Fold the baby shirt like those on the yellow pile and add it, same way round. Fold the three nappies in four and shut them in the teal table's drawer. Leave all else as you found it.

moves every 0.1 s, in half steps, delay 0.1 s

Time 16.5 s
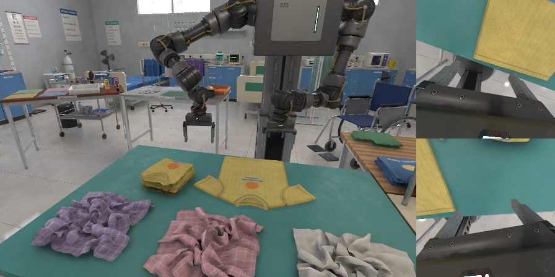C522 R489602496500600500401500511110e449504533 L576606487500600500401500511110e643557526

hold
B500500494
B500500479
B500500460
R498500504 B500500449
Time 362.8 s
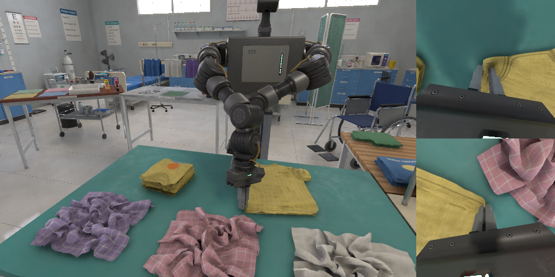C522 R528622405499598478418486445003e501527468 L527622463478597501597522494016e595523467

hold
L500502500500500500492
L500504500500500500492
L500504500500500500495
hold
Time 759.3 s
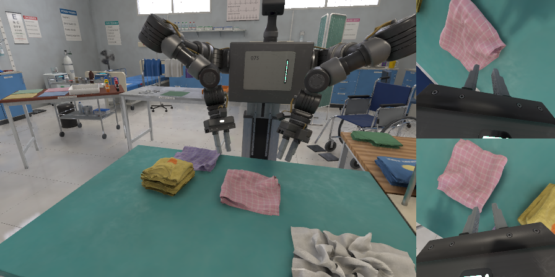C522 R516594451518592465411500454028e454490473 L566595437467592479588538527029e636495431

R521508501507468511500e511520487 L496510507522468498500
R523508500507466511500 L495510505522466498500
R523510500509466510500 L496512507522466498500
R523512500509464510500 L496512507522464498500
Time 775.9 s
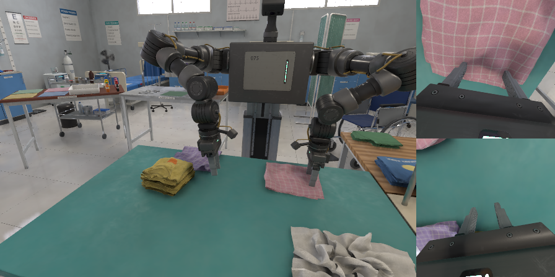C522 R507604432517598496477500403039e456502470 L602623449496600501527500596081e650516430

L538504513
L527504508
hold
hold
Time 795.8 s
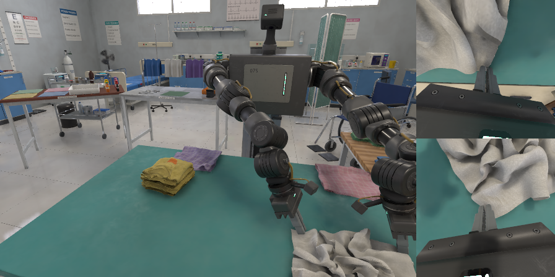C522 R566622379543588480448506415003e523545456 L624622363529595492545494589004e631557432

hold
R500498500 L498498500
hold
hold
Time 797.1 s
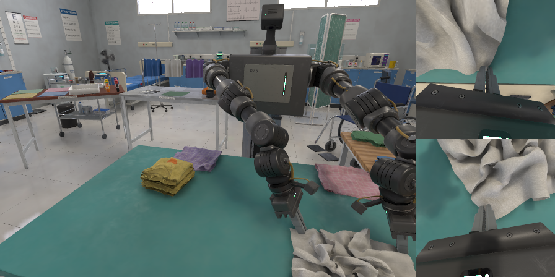C522 R566621379543588480448506415003e524545456 L624622363530595492545494589004e625545430

hold
hold
R500502500 L500502500
L502504500
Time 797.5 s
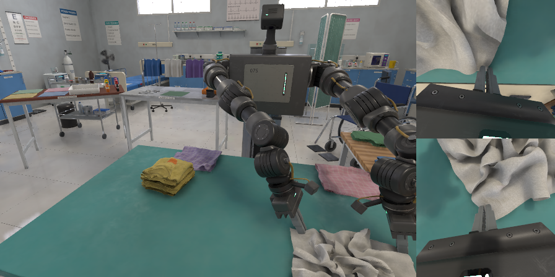C522 R566622379543588480448506415003e524545456 L624622363530595492545494589004e625545430

R502504500
L502504500
L500504500
R497500503 L500504502
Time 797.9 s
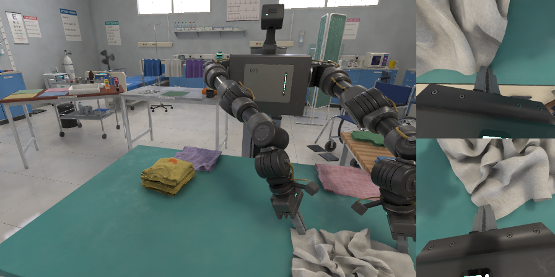C522 R567622379543588480448506415003e525546457 L624623362530595492545494589004e625546430

R496502507 L500504506500502498500
R489504513500498502500 L499504513499506496500
R483506523503496503500 L499506519499510496500
R477508531503494503500 L498506525497514497500
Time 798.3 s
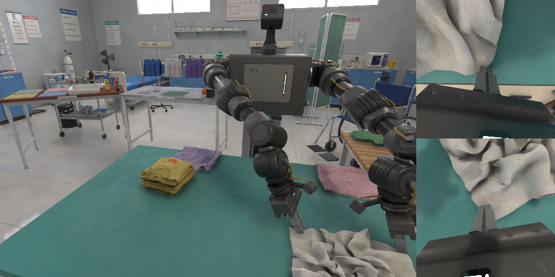C522 R566622380543588480448506415003e522544456 L624623364531595490547494588004e625547430

R474510535503494503500 L497506528497514497500
R477512531503496503500 L499506519499510496500
R486512520
hold
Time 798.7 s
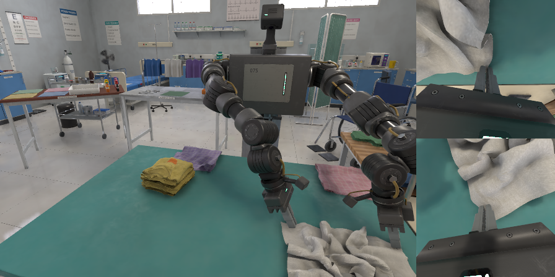C522 R562622385542589482451505413003e510541454 L624623367532594485553495584004e631553431

hold
Le503514503
hold
L500508502e508526506
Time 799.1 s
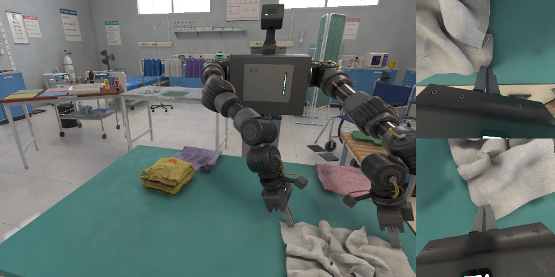C522 R561622386542589482451506413003e508540454 L624623368532594486553495584004e631553431

Le509536510
Le509544512
Le504550516
Le501552518
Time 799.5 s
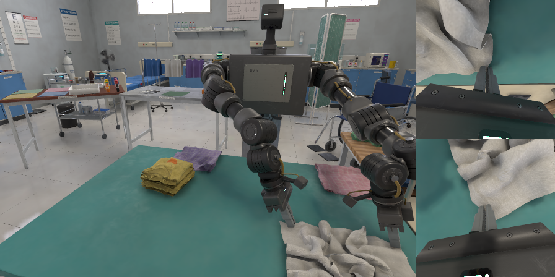C522 R561622386542589482451506413003e508540454 L624623368532594486553495584004e632559432

Le497556521
Le497554521
Le494556524
Le494556526
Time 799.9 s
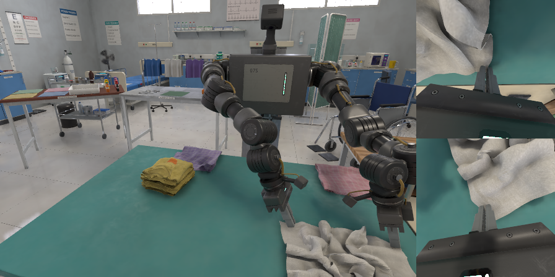C522 R561622386542589482451506413003e508541454 L624623368532594486553495584004e632568436

Le495554528
Le496548526
Le500544525
Le502540522
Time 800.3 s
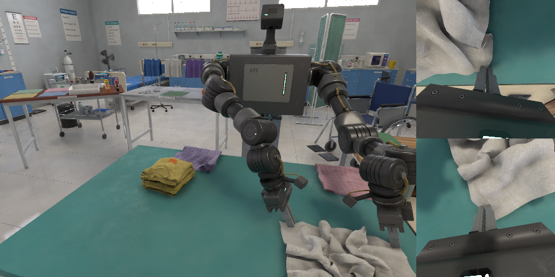C522 R561622386542589482451506413003e508540454 L624623368532594486553495584005e631577440

Le503534522
Le505530519
Le506526517
hold
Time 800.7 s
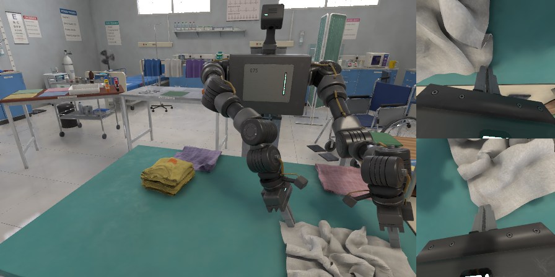C522 R561622386542589482451506413003e508540454 L624623368532594486553495584004e631583444

Le507518513
hold
Le507516511
hold
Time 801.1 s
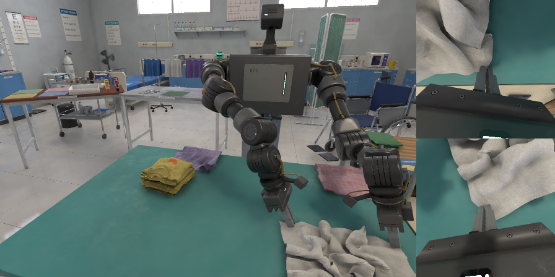C522 R561622386542589482451506413003e508540454 L624623368532594486553495584005e632586446

R497512505 L500508502
R494512508502498501500 L500506506501504498500
R487510516 L499506513499506496500
R482510519504498501500 L498506517499510496500
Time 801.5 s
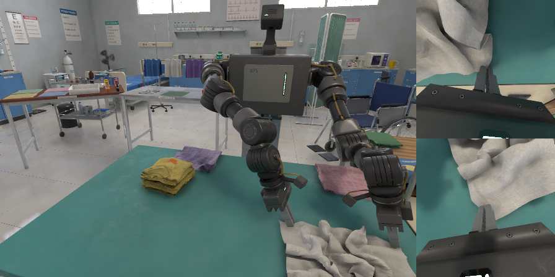C522 R561622387542589483452506413003e507540454 L624623368532593485554494584004e633587447

R477510524505498503500 L497506519499512496500
R476510527505496503500 L495506522499512494500e516524521
R474510529 L494506524499514494500e518526522
R473508532504496501500 L494506526499514494500
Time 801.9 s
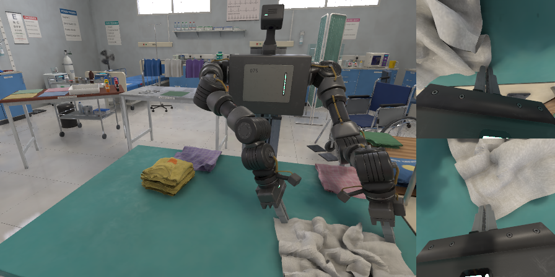C522 R557622391541590485453506412003e501539454 L623622372534592481560494580004e634591450

R470508530505496503500 L492506525499514494500
R472508530 L491506523499512494500
R472508528503496503500 L491506523499512496500
R472508528502496501500 L491508523499512496500
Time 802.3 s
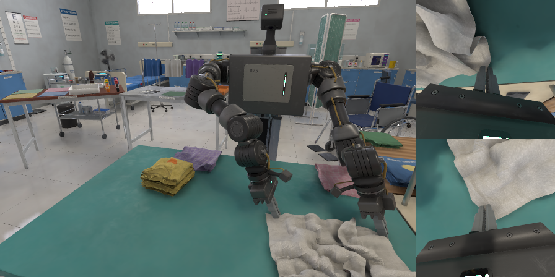C522 R552622396540590487455507411003e493538455 L621622376535591476566494574004e637596454

R470508530502494501500 L489508523499512496500
R469508531e460490506 L487506524499512496500
R467506531503494503500e463486509 L488506526499512496500
R465506532503494503500 L486508526499512496500
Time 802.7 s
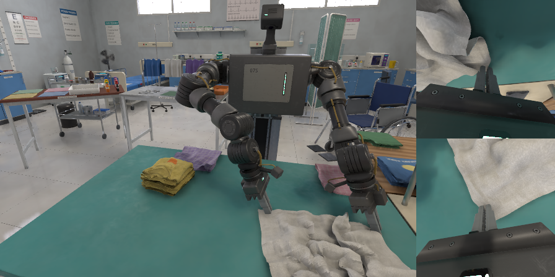C522 R547622401540591488457507410003e485536456 L619622380535589472572493569004e639599457

R465506532503494503500 L486508526499512496500
R465506532502494501500 L484506525499512496500
R466506529502494501500 L483506523497512497500
R468506529502494501500 L483508523498510499500
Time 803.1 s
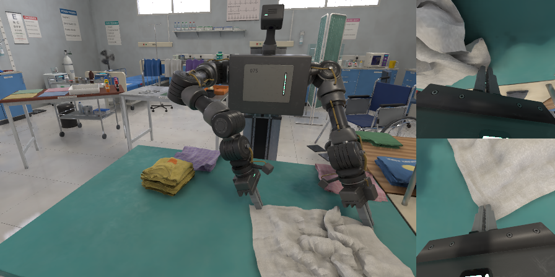C522 R541622407540591490461507408003e478535458 L617622385535588468577493564004e640602460

R469506526503496503500 L485508520498508499500
R475506523502496501500 L488506517500508498500
R478506518502496501500 L489506515500506498500
R483506515 L493508512500506498500
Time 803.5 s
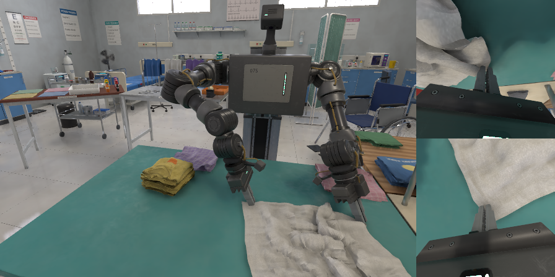C522 R536622411539592492464507407003e472534460 L614622388534587464580493559004e641604463

R488506511 L494508508
hold
hold
hold
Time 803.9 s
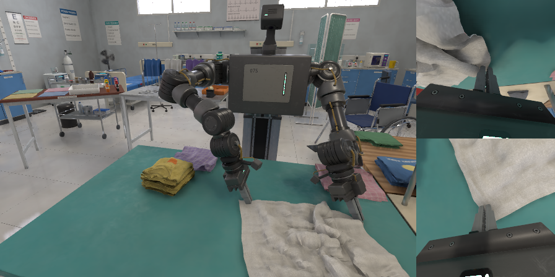C522 R534622413539592493465507407003e469533461 L613622390534586462581493558004e641605464

R498504500 L500506500
R498498500e504488499 L500500500e500492502
R498484500e504476499 L500486500e500478502
R500464500e504460499 L500466500e500462502
R502446500e502450500 L500446502e500452498
R500438502e500444500 L500438502e497448497
